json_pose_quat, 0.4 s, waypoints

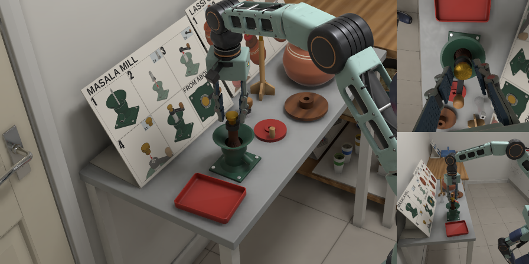R 630 -49 177, 1 -1 -100, 80 59 0, 41. Camera -358 805 1202, 62 -46 -64, -65 -75 -9
{"arm": {"position": [0.630, -0.049, 0.177], "rotation": [0.004, 0.451, 0.893, -0.001], "gripper": 0.041}}

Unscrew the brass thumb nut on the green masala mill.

{"arm": {"position": [0.629, -0.048, 0.180], "rotation": [0.003, 0.618, 0.786, -0.002]}}
